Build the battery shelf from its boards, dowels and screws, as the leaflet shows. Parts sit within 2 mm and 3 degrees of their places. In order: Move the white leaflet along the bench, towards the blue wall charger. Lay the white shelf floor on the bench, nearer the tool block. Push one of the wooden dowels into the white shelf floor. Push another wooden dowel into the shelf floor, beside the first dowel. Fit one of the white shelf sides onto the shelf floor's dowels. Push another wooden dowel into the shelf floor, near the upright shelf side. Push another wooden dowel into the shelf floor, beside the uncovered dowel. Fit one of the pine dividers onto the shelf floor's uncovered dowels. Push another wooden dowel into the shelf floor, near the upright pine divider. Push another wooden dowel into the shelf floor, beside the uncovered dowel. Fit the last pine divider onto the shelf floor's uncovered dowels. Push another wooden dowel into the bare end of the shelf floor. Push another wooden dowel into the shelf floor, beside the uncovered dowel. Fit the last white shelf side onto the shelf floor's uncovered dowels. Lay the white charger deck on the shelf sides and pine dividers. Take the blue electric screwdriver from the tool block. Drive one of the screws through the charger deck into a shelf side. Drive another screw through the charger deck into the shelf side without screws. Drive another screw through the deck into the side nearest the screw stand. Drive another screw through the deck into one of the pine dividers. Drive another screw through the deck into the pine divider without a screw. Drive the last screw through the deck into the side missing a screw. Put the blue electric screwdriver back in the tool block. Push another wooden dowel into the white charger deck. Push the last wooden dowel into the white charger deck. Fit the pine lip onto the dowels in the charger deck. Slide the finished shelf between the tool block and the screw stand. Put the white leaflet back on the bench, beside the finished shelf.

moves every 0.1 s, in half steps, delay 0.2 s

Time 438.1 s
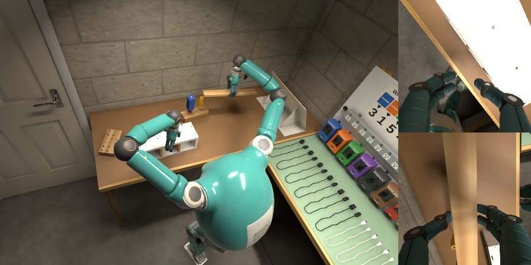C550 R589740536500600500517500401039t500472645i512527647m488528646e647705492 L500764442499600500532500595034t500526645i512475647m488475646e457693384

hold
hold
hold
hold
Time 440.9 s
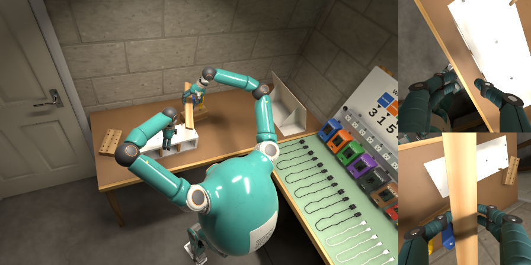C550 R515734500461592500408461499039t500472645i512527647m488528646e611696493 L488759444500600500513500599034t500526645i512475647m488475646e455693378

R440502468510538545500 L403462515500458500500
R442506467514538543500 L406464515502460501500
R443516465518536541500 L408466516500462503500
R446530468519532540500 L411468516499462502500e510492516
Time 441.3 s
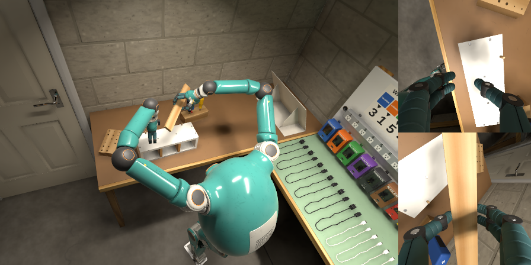C550 R500735493434572523432430523039t500472645i512527647m488528646e611692491 L464750448501600500478500597034t500526645i512475647m488475646e453694374

R451544472519530540500 L413468516500462500500e509496521
R452554473523530541500 L422470518502464501500e508502528
R446560471529532540500 L429476522500464503500e512504539
R444566471532532540500 L461494527500474503500
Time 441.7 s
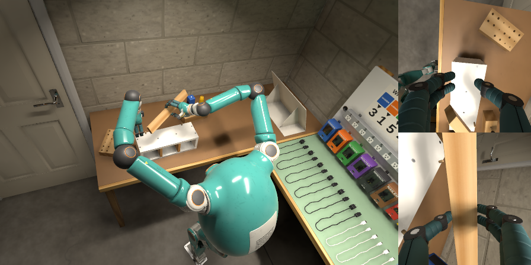C550 R489742488426546549461411525039t500472645i512527647m488528646e593698490 L445743451501600500451501587034t500526645i512475647m488475646e455694379

R444560471533532538500 L507512535
R455556473528528532500 L533524533500498500500
R466540479525520523500e413564442 L535520527
R481522489515512513500e451536462 L523512516
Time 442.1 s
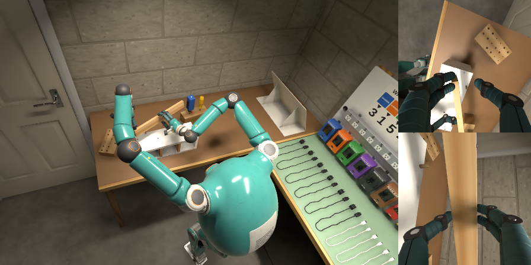C550 R477755482433513573491401509039t500472645i512527647m488527646e564717481 L440743457500600500439500579034t500526645i512475647m488475646e457695386

R494508495506506505500
R500502500
hold
hold
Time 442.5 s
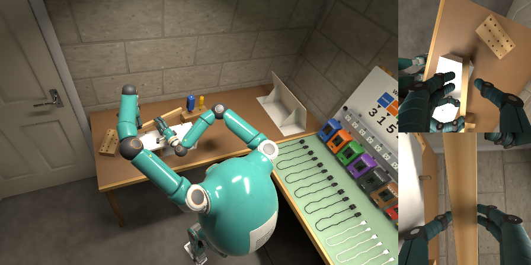C550 R473759480439500579500400500039t500472645i512527647m488527646e558721476 L444745460500600500439500579034t500526645i512475647m488475646e458695388

hold
hold
L509506508
L520514517500502500500
L524520521
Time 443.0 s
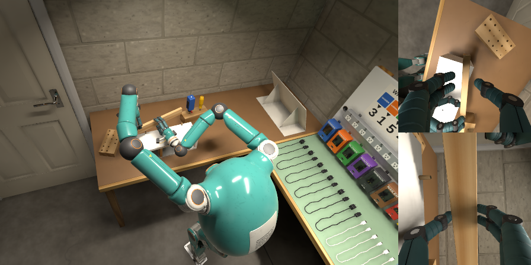C550 R473759480439500579500400500039t500472645i512527647m488527646e558721476 L445745461500600500439500579034t500526645i512475647m488475646e458696388

L523522519
L514528512
L505532504
L500530500
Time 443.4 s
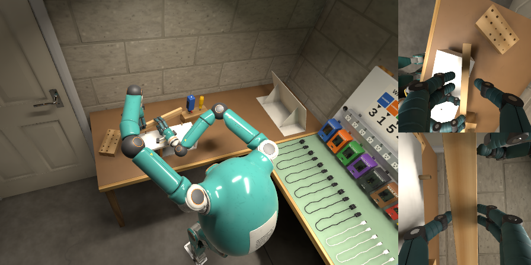C550 R473759480439500579500400500039t500472645i512527647m488527646e558721476 L449750465500600500439500580034t500526645i512475647m488475646e459697391

L500524500
L500514500
hold
hold
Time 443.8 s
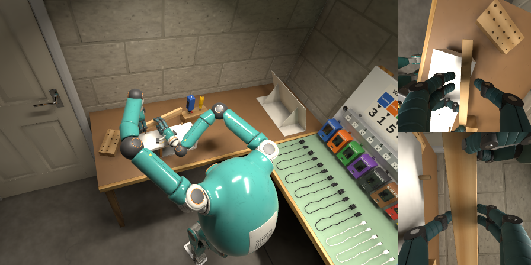C550 R473759480439500579500400500039t500472645i512527647m488527646e558721476 L449756465500600500439500580034t500526645i512475647m488475646e458699391

Lt500496500i500505500m500504500
Lm500505500
Lt500496500i500505500
Lt500496500i500505500m500505500
Lt500496500i500505500m500505500
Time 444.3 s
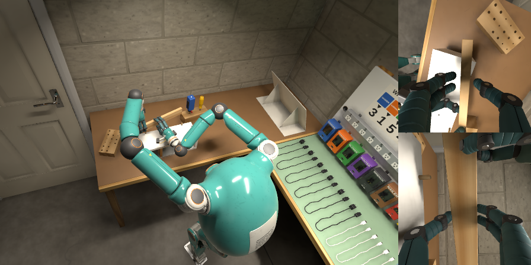C550 R473759480439500579500400500039t500472645i512527647m488527646e558721476 L449756465500600500439500580027t500523645i512479647m488478646e458699391

Lt500496500i500505500m500505500
Lt500496500i500506500m500505500
Lt500496500i500506500m500505500
Lt500496500i500506500m500505500
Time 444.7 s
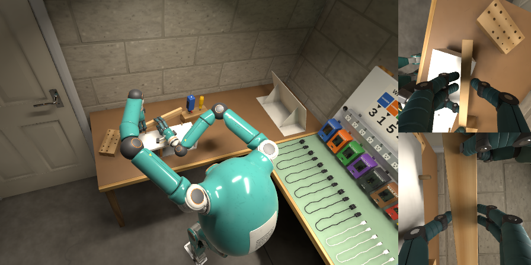C550 R473759480439500579500400500039t500472645i512527647m488527646e558721476 L449756465500600500439500579019t500519645i512483647m488483646e458699391

Lt500501500i500501499m500505500
Lt500494498i500506498m500504499
Lt500480491i500516493m500514494
Lt500468482i500524488m500522488
Lt500466479i500527486m500526486
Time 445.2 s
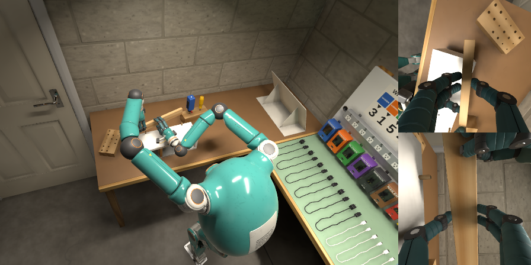C550 R473759480439500579500400500039t500472645i512527647m488527646e558721476 L449756465500600500439500579012t500517645i512488647m488488647e458699391

Lt500466479i500528485m500526486
Lt500467480
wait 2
Rt500513496i500488497m500489497
Rt500499500i500499500m500499500
Rt500499500i500501500m500501500
Rt500498500i500503500m500503500
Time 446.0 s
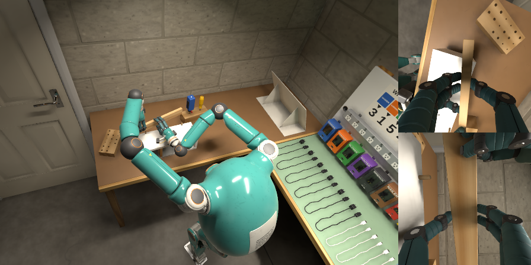C550 R473759480439500579500400500039t500471645i512527647m488528646e558721476 L449756465501600500439501579009t500515645i512489646m488488646e458699391

Rt500498500i500504500m500505500
Rt500494500i500509500m500508500
Rt500493500i500507500
Rt500493500
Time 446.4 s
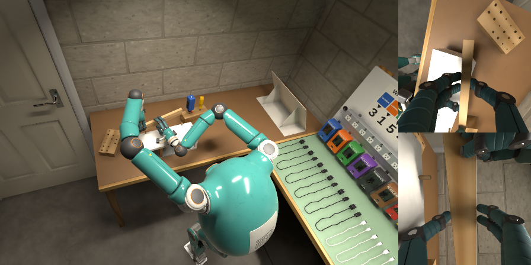C550 R473759480439500579500400500046t500467645i512530647m488531646e558721476 L449756465500600500439500579009t500515644i512489646m488488646e458699391

hold
Rt500500501
R506500492
R519500477t500502500
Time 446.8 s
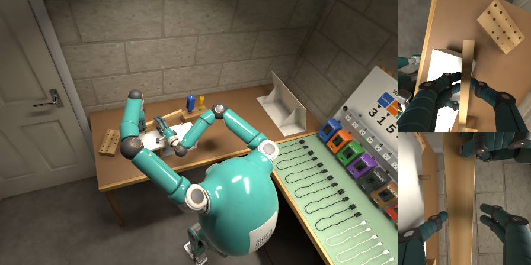C550 R473759480439500579500400500059t500460645i512536647m488536646e558721476 L449756465500600500439500579009t500515644i512489646m488488646e458699391

R534498471494500498500
R548492480482504490500e521480518
R560484501469508481500e543466533
R566478521458510475500e565456544
